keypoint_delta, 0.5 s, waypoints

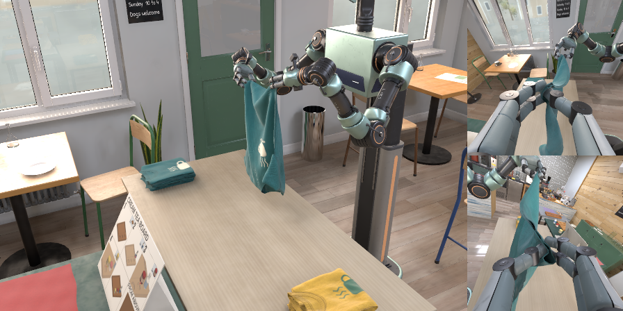R 32 521 1779, 5 27 -96, -90 -41 -16, 0, tips 0 -5 142, 12 7 144, -12 6 145. L 134 448 1521, -56 36 74, 82 15 55, 0, tips 0 5 146, 12 -6 148, -12 -4 147. Base. Camera 1035, -2 43 90, 100 4 0

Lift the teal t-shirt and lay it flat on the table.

R484451494518528515520527509t500516491i500487494m500486493 L509508480505509499504502503t500474484i500523488m500519490 B500500500
